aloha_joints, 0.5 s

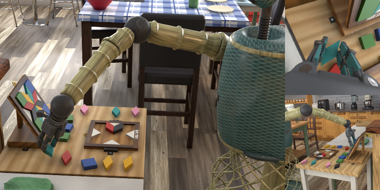R joints 108 -12 51 63 99 69 108, 891 213 73, 38 -28 -88, -59 -80 0, 37. Torso joints 597. Camera 440 1729 1021, 4 -90 -42, -100 -6 3
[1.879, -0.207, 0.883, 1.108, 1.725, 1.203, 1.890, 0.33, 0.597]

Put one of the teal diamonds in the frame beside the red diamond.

[2.047, 0.014, 0.852, 1.596, 1.579, 1.016, 1.903, 0.24, 0.597]
